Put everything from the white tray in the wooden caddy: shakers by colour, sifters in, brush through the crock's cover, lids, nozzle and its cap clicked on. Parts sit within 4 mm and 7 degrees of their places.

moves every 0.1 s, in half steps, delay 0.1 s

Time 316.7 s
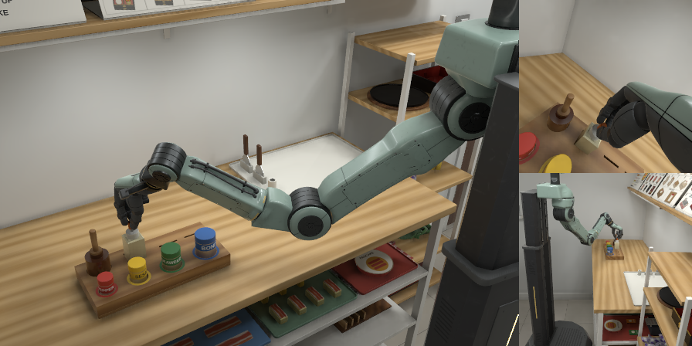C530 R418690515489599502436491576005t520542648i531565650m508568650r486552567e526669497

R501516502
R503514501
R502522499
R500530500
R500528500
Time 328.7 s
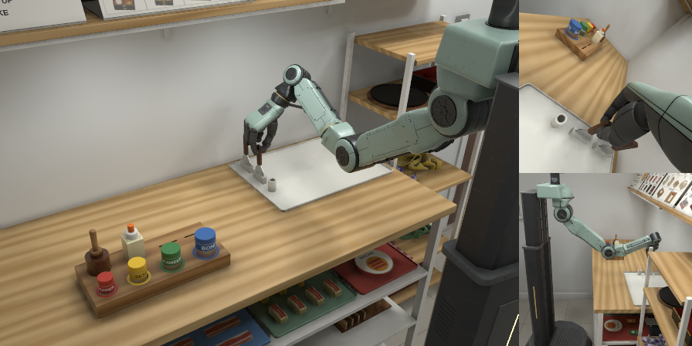C530 R499697628492599512413499450000t519543648i522569650m508552587r487549577e566667569

R500478500m500500496r500500497
R500460500m500500496r500500497
R499448498500502500500m500500496r500501497
R497446495500506500500m500500496r500501497
R487454478500516500500
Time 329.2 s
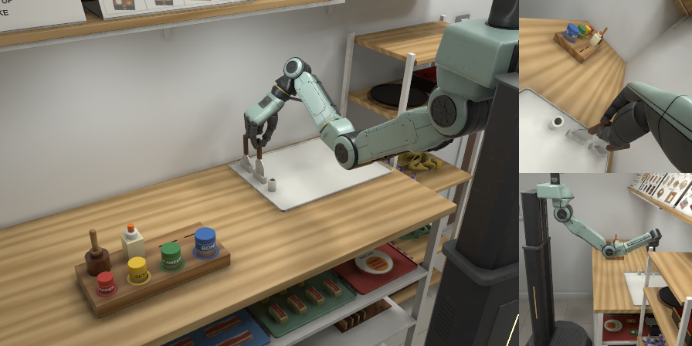C530 R499690627492599512413499451000t519543648i522569650m508552581r487549572e565665570

R473466455500524500500m500501497r500501497
R460476436500532500500
R451480425500536500500
R447486418501536502500m500501499r500502499
R446488416501536502500
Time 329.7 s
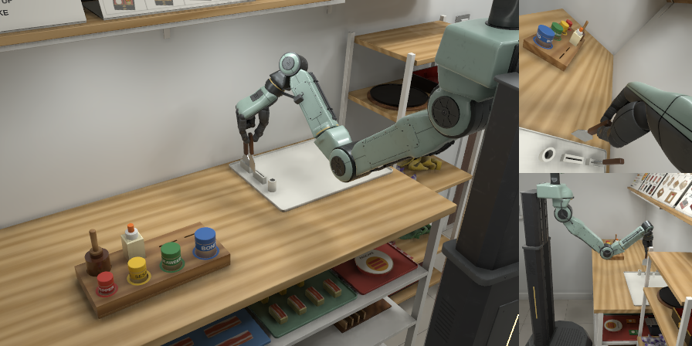C530 R490680614495599514403499474000t519543648i522569650m508553577r486550568e561672561

R445490414500536500500
R445490414501536502500
R445490414501536502500
R445490414501534502500
R444490413501534502500
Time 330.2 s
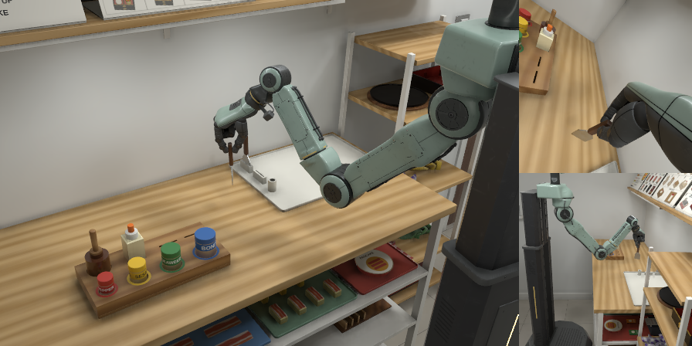C530 R475678590499599516401498510000t519544648i522569650m508554576r486552568e553680543

R444490413501536502500
R445490414500536500500
R445490414500536500500
R444490413501536502500
R444490413501536502500
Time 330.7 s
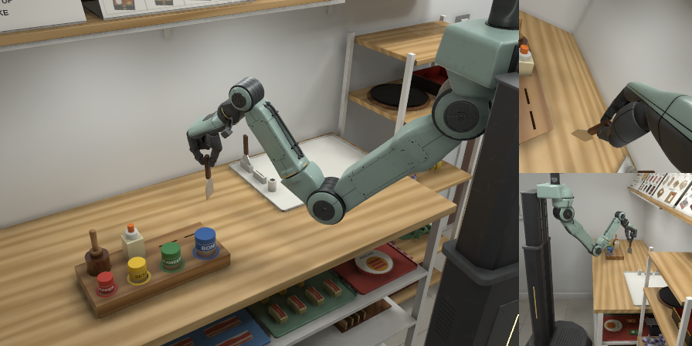C530 R460675566504599515410497543000t519544648i522569650m508554576r486552568e542680525

R445490414501536502500
R445490414501536502500
R446492416503534501500
R449496418503534501500
R455502429501532502500
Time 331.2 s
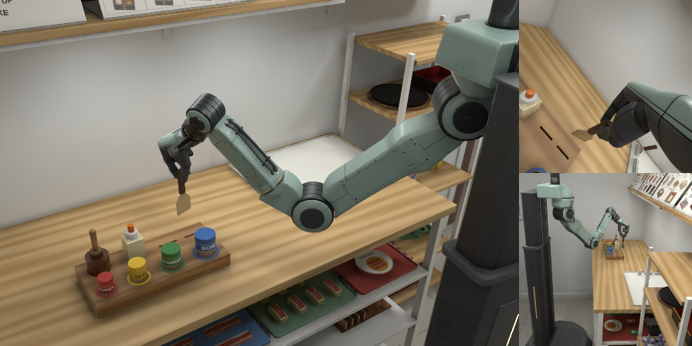C530 R445673542508599514431495572000t519544648i522569650m508554576r486552568e530672508

R464508443501528502500
R478522467500520500500
R490534487500510500500
R498534497499504503500
R502528499
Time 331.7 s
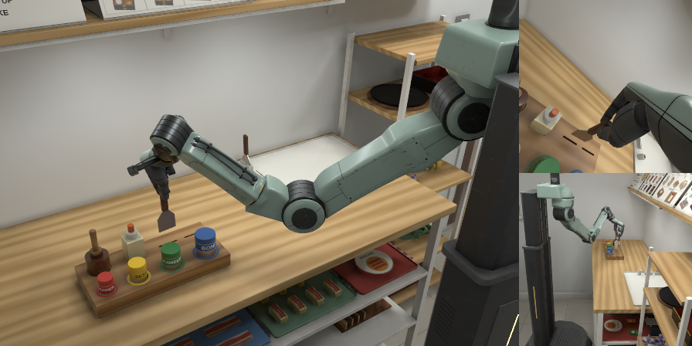C530 R436677529511599513449494586000t519544648i522569650m508554576r486552568e524666499

R500516500
hold
R501502502
Rt503512497
hold
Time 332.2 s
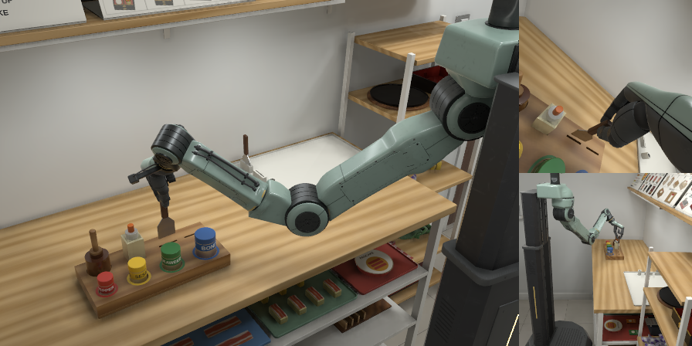C530 R436682529510599512449494586000t519544648i522569650m508554576r486552568e525668499

hold
hold
R502512499500502500500
R502524499500504500500
R503524501
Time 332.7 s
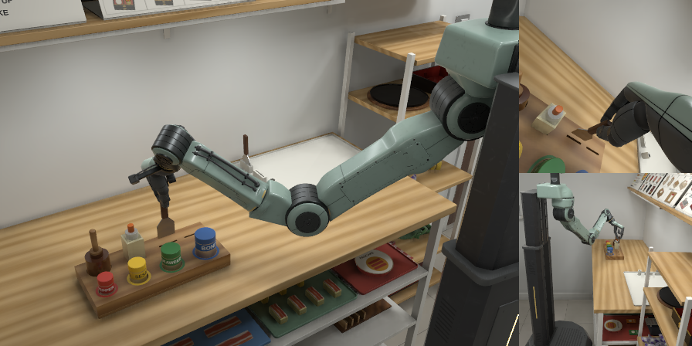C530 R437683529510599512450494586000t520544649i522569650m508554576r486552568e526668499

R500518500
R500516500
R500516500
hold
R502506499
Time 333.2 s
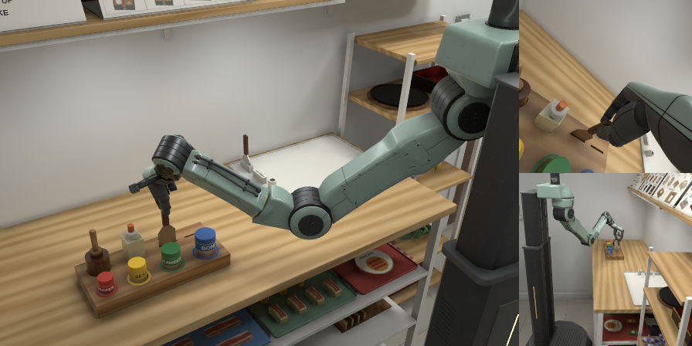C530 R437688529510599512451494587000t520544649i522569650m508554576r486552568e527670498

hold
hold
R500490500
R500472500
R500466500
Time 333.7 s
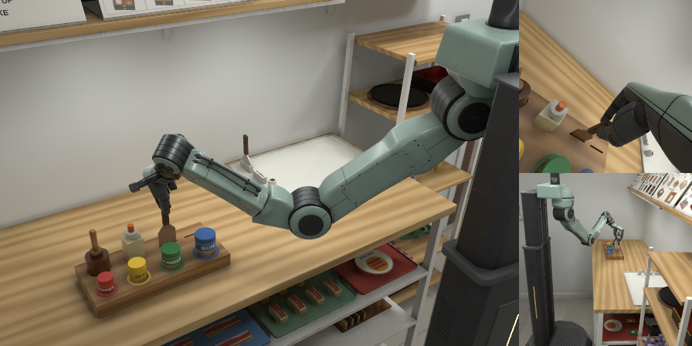C530 R437686529510599512451494587000t520544649i522569650m508554576r486552568e527670498

R501472502
R501482502
R500492500
R500498500
R500498500
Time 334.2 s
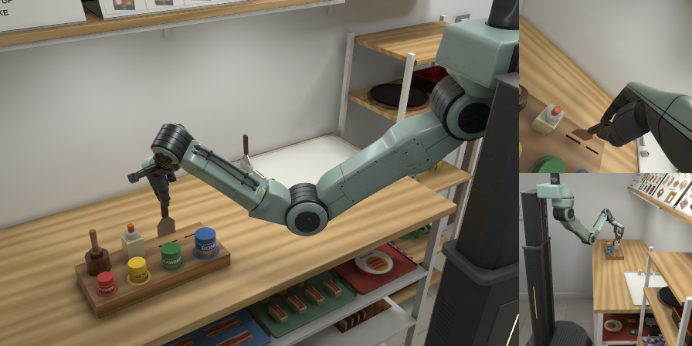C530 R437681529510599512451494587000t520544649i522569650m508554576r486552568e525668498

hold
hold
hold
R503510498
R504522495500498500500t501512496
R502522496
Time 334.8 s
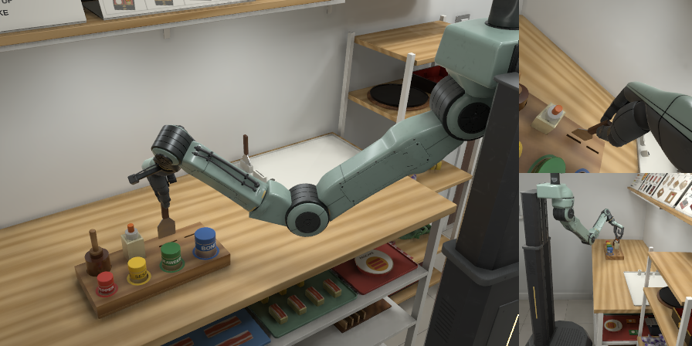C530 R437683528510599512451494587000t520544649i522569650m508554576r486552568e525668498

R502514499
R500514500
R500514500
R500514500
R502512499
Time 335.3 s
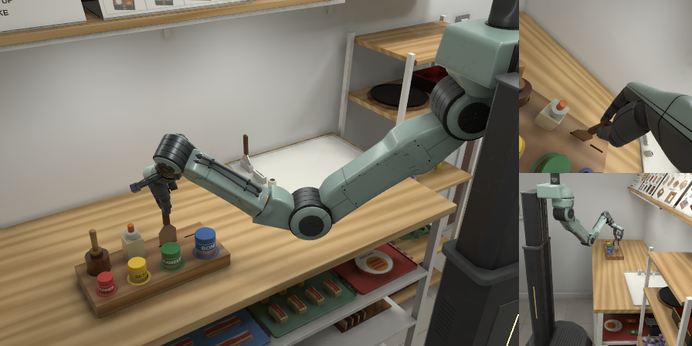C530 R437687528510599512450494586000t519544649i522569650m508554576r486552568e527670498

R502508499
R500502500
hold
hold
R499514503503500501500
R498530504
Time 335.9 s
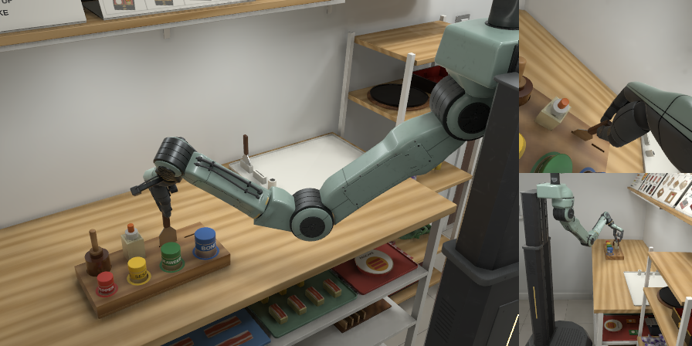C530 R437689528510599512450494586000t519544649i522569650m508554576r486552568e528671498

R498532504503500501500
R499524503
R500512500501500502500
R500502500
hold
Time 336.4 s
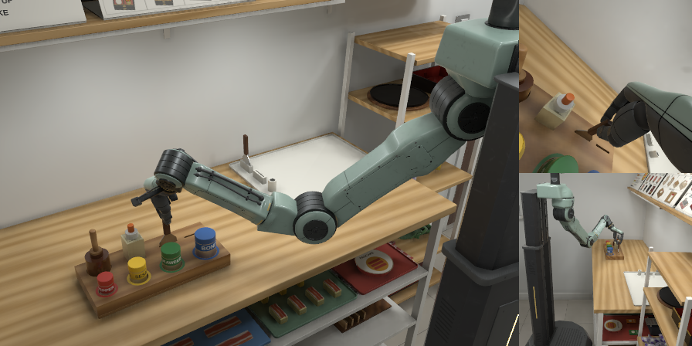C530 R437695529509599514450492586000t519544648i522569650m508554576r486552568e530673498

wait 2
Rt501509497i501491497
Rt500503499i500497499
Rt500499500i500501500
hold
Rt500499500
Ri500501500
Rt501497500i500503500
Rt501492500i499507500m500499503r500498503
Rt501492500i499507500m500498505r500497507
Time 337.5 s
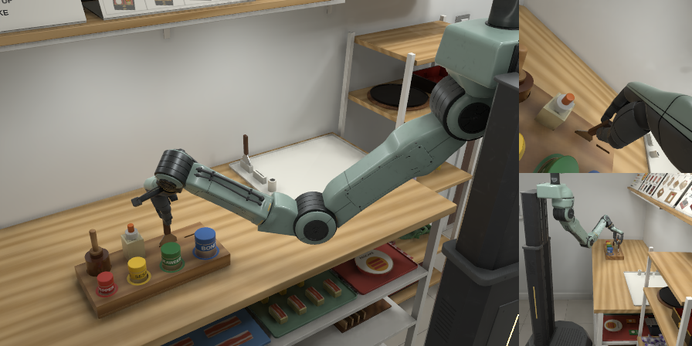C530 R437695529509599514450492586004t519540648i521573650m508554576r486552568e530673498

Rm500499509r500497508
Rt500498500m500501506r500499507
Rm500500503r500500505
Rm500500503r500500503
hold
